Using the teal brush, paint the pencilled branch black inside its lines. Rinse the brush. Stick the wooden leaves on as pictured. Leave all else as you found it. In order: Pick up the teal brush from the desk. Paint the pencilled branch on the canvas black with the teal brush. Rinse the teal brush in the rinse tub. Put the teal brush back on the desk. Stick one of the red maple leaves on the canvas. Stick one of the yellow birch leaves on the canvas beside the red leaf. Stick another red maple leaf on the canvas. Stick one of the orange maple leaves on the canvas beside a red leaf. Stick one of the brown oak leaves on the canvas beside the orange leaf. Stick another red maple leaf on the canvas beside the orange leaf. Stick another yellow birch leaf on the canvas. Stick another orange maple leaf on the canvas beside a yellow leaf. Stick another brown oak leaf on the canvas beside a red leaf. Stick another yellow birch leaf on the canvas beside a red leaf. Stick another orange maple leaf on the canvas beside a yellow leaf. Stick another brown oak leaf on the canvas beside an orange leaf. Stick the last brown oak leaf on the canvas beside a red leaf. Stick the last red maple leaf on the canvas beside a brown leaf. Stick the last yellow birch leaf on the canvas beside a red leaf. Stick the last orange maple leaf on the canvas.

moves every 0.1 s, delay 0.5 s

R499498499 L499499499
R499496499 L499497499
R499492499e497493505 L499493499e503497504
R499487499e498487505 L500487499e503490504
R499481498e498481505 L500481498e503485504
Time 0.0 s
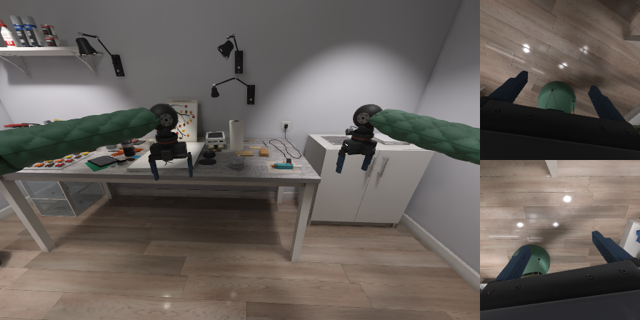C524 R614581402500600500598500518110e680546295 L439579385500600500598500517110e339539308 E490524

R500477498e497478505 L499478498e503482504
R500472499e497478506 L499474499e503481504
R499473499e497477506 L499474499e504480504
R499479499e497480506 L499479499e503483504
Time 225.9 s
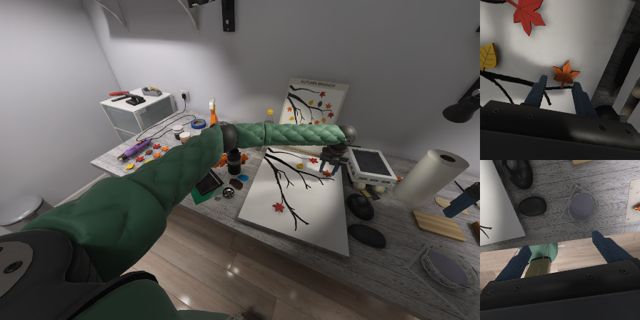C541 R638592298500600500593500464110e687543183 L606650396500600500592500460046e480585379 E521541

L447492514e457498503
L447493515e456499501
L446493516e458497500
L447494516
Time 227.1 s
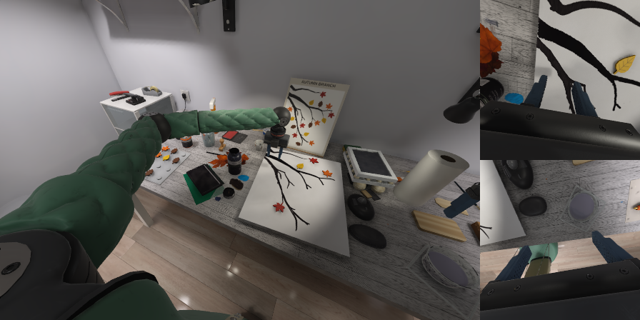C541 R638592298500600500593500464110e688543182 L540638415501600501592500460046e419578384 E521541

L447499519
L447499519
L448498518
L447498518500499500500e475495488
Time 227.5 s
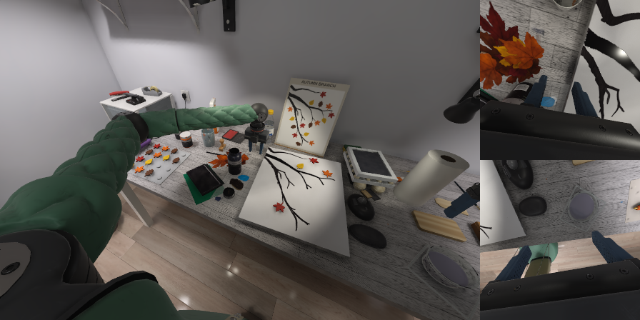C541 R639592298500600500593500464110e688543182 L517638424501600500592500460046e400575379 E521541

L448499517e477495488
L447500516e477496487
L446501514
L445501513
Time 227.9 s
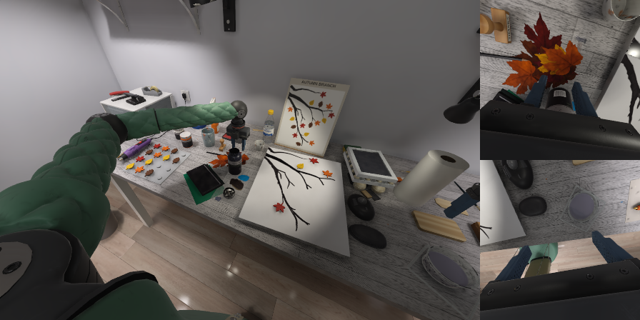C541 R639592298500600500593500464110e688543182 L494638433500600500592500460046e385574373 E521541

L446502512
L447503510
L445504509e481497485
L445504507e482494486
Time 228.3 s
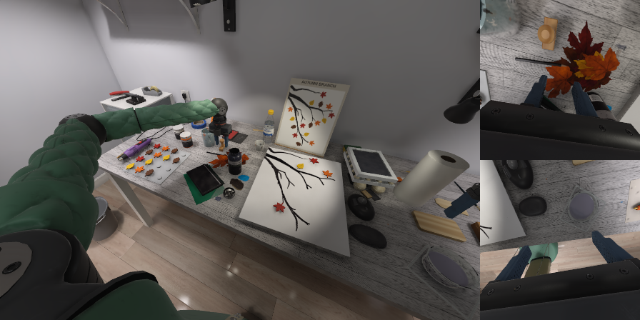C541 R639592298500600500593500464110e688543182 L472638440500600500592500461046e371571366 E521541

L447503505
L445504504
L445505503
L446505502
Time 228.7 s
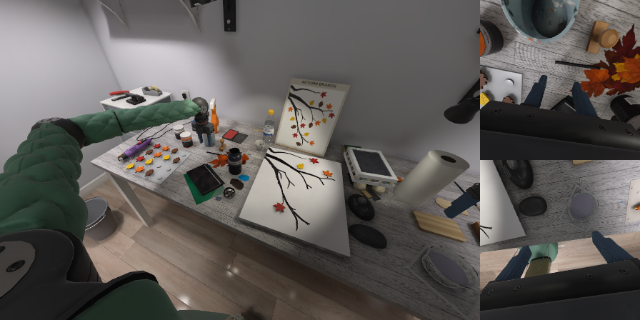C541 R639592298500600500593500464110e689543182 L448640446501600500592500461046e359570358 E521541

L448505500
L458505499
L472503500
L485501499500499501500
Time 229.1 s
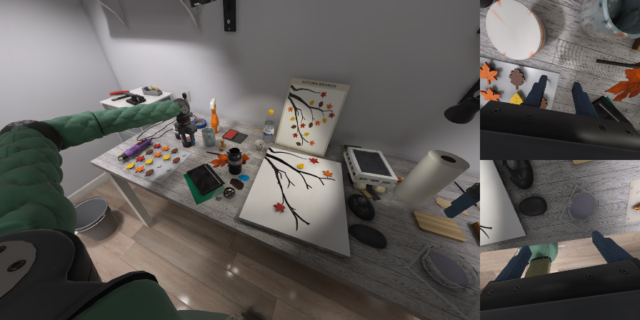C541 R639592298500600500593500464110e689543182 L424642448501600500592500461046e349568349 E521541

hold
hold
L501497499
hold
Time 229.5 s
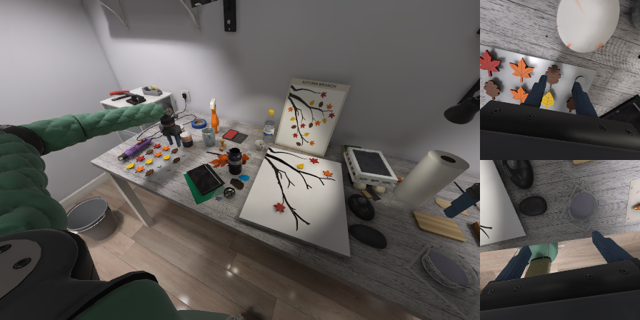C541 R639592299500600500593500464110e689543182 L406645449501600500592499461046e342567341 E521541

L500498499
L500498499e504498505
hold
L501497500
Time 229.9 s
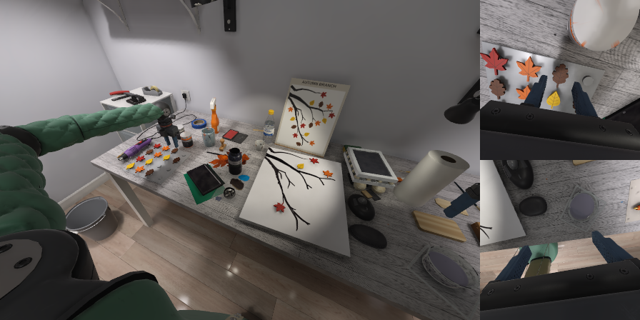C541 R639592299500600500593500464110e689543182 L401645449500600500592500462046e341567340 E521541

hold
hold
hold
L500506498
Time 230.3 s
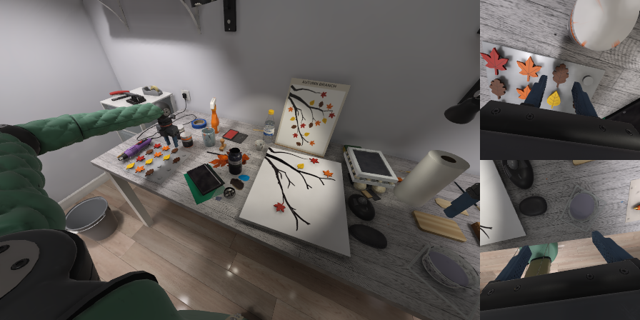C541 R639592299500600500593500464110e689543182 L401645449500600500592500462046e341566340 E521541

L500513498
L500515499
L500514499
L500512499
L500509499
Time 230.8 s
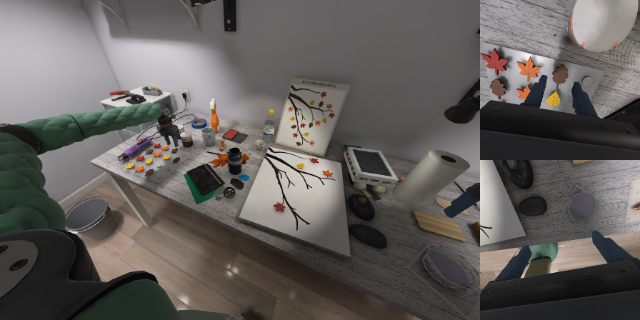C541 R639592299500600500593500464110e689543182 L402645449500600500592500462046e341566340 E521541

L500504499
hold
hold
L501498499500500500460
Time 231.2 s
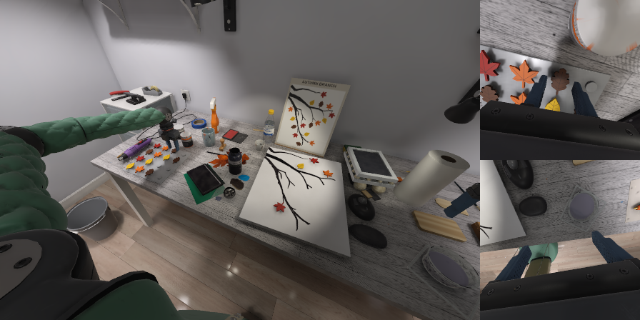C541 R639592299500600500593500464110e689543182 L402653449500600500592500461046e342568341 E521541

L501498499500500500460
L500499499500500500460
L500499499500500500465
hold
hold
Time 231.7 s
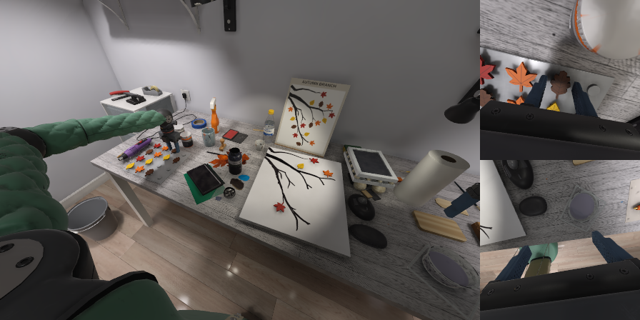C541 R639592299500600500593500464110e689543182 L401655449500600500592500461046e342569341 E521541

hold
hold
hold
L501487499500502500500
L505475499500503500500
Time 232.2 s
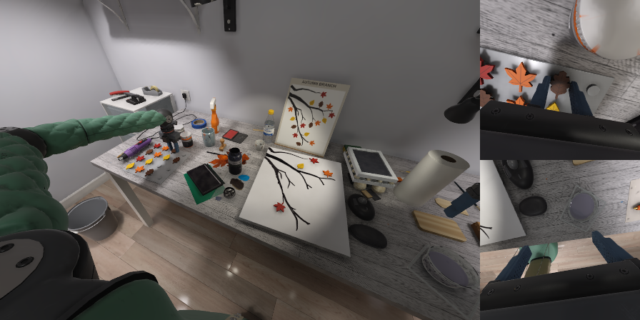C541 R639592299500600500593500464110e689543182 L402655449500600500592500461035e342569342 E521541

L521470500
L538471500500501500500
L548474501e521498523
L550477502
L551478501500499500500
L550481499
L551483497
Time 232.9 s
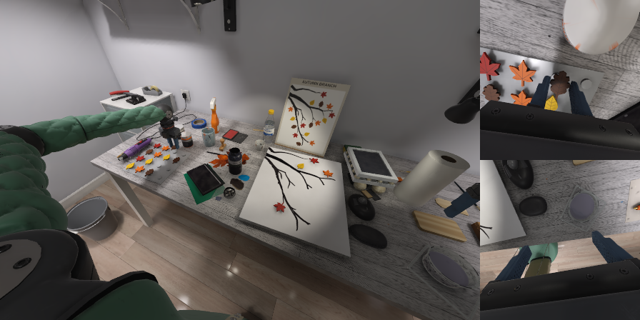C541 R639592299500600500593500464110e689543182 L404649449500600500591500459035e343568342 E521541

L551485497e528500524
L552487495
L552489493
L553491492
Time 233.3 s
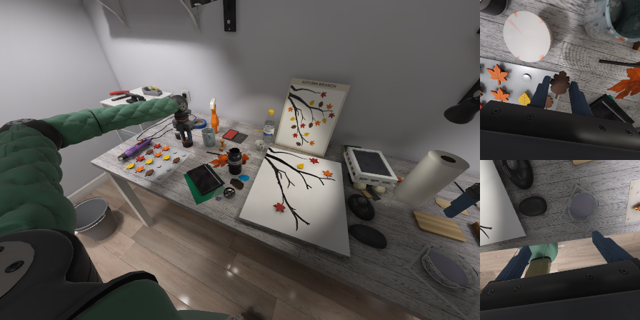C541 R639592299500600500593500464110e689543182 L427637450500600500591500459035e350567350 E521541

L552493491e533503522
L553494490e535502522
L552495490e536504521
L551498489e537507520
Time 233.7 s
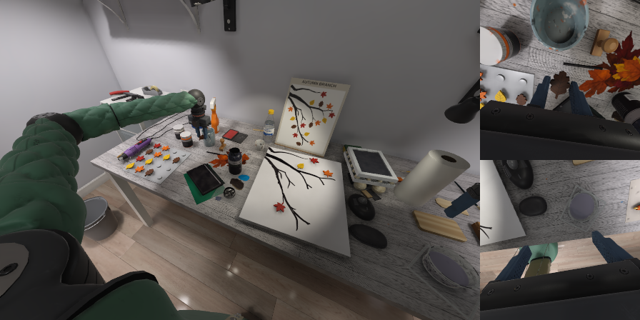C541 R639592298500600500593500464110e689543182 L450631449500600500591500459035e361567359 E521541

L552499488e539505520
L551499488
L552498487
L551498488
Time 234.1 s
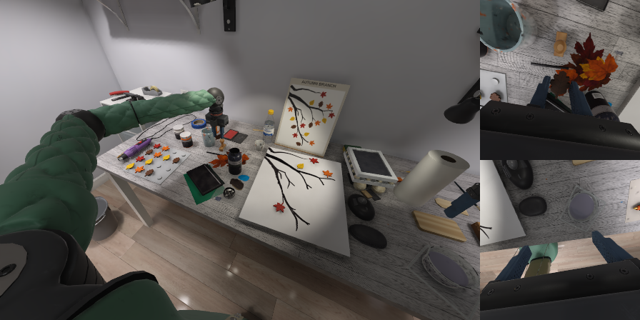C541 R639592298500600500593500464110e689543182 L473629445500600500591500459035e373568368 E521541

L550499488e543505515
L551500487e544503514
L551500487e546504513
L550501486e546506511
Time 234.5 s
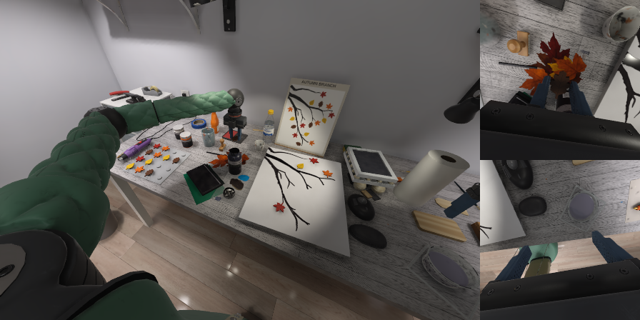C541 R639592298500600500593500464110e688543182 L496628440500600500591500459035e388569375 E521541

L551502485501501499500e548505510
L550505484
L549506483
L548508482
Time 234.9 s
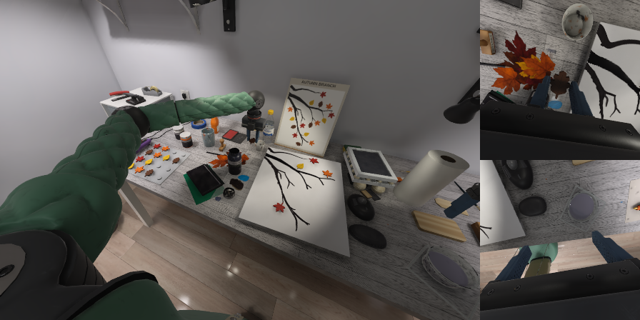C541 R639592298500600500593500464110e688543182 L519629435500600500591500459035e404571381 E521541

L547509481e550508503
L548512480e551508501
L546512480e550510499
L544514479e547513496
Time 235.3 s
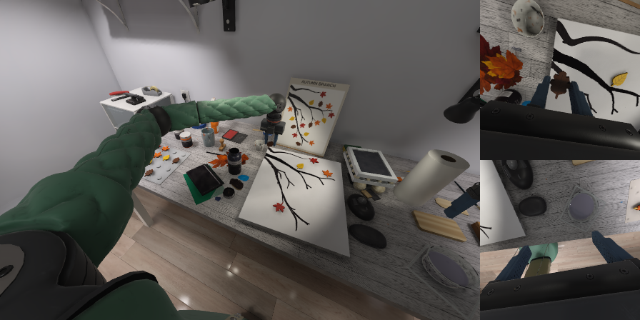C541 R638592298500600500593500464110e688543182 L542630428500600500591500459035e422572385 E521541

L544515477500501500500e548513494
L543516477e549511493
L542516478e547512491
L533513482e538511491
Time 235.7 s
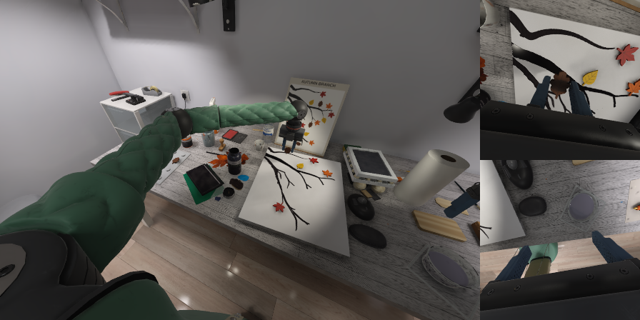C541 R638592298500600500593500464110e688543182 L564635420500600500591500459035e441575386 E521541

L522509487
L509504493
L502499497
hold
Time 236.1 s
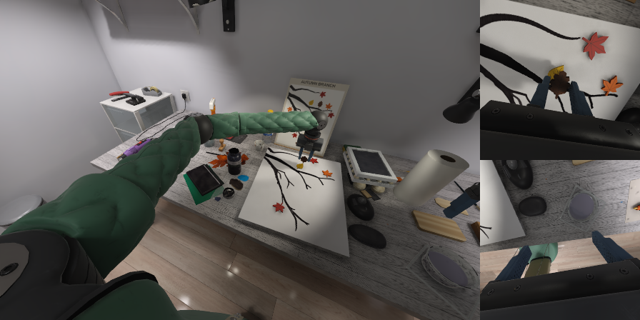C541 R638592298500600500593500464110e687543182 L584643411499600500591501458035e460580384 E521541

hold
hold
hold
L498499500
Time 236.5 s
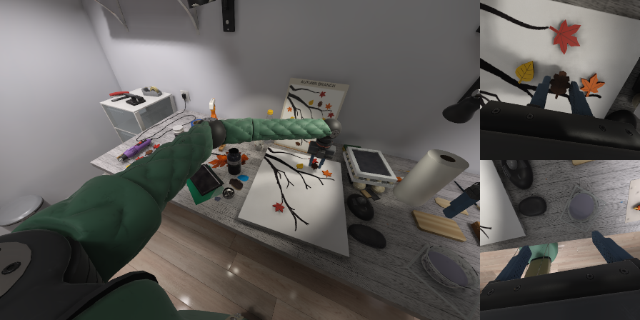C541 R638592298500600500593500464110e687543183 L594648405499600500591501458035e469583382 E521541

hold
hold
L498498499
hold
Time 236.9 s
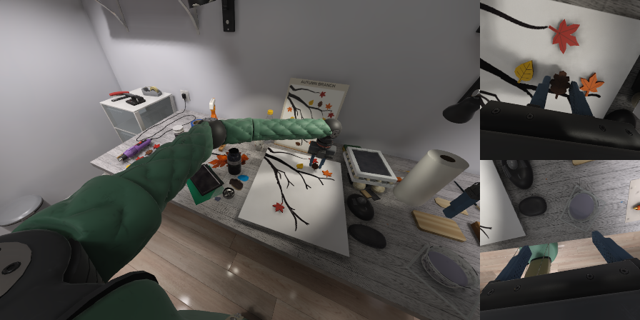C541 R638592298500600500593500464110e687543182 L595647405500600500591500458035e470583382 E521541

hold
L499505499
L500511499
L500512500500499499500
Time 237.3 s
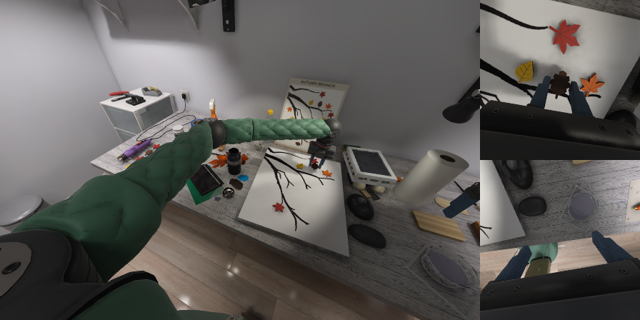C541 R638592298500600500593500464110e687543182 L594648405500600500591500458035e470583382 E521541

L499508500
L498507500
L498506499
hold
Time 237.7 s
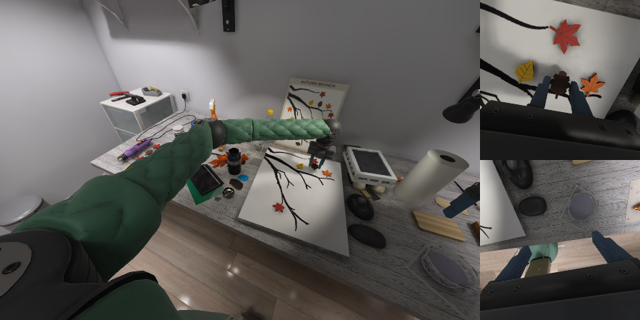C541 R638592298500600500593500464110e687543183 L594649405500600500591500458035e470583382 E521541

L499502499
hold
hold
L499501499
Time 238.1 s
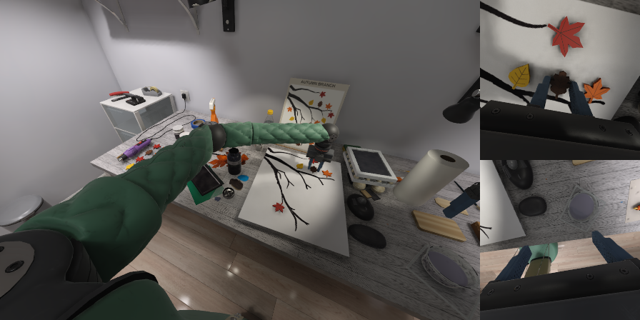C541 R638592298500600500593500464110e687543182 L594654405500600500591500459035e470586381 E521541

L499500499500500500510
hold
hold
hold
L498496499
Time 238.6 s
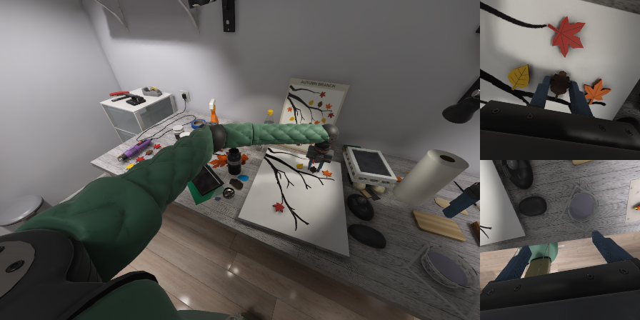C541 R638592299500600500593500464110e687543183 L594654406500600500591500459035e470586381 E521541

L498492499
L498487500500500500505
L492479503500499500500e499491502
L483473508500498500500e491487505
